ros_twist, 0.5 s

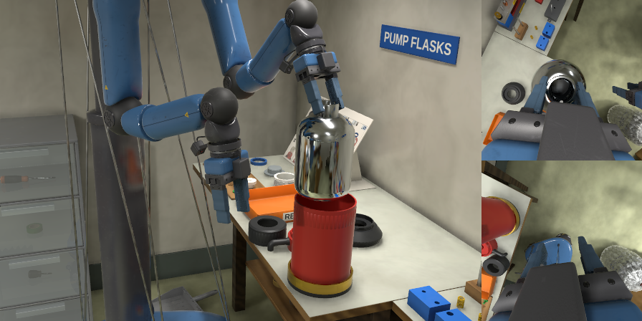R 413 -303 263, 17 -3 -99, -15 -99 0, 60. L 528 -53 449, 43 -25 -87, -50 -86 0, 51. Base. Camera 865 -1228 735, -40 85 -33, 90 43 2

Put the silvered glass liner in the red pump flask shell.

right_twist: {linear: {x: 0.000, y: 0.000, z: 0.000}, angular: {x: 0.00, y: 0.00, z: 0.00}}
right_gripper: {position: 0.060}
left_twist: {linear: {x: 0.002, y: 0.002, z: -0.087}, angular: {x: 0.00, y: 0.00, z: 0.00}}
left_gripper: {position: 0.038}
cmd_vel: {linear: {x: 0.000, y: 0.000}, angular: {z: 0.000}}
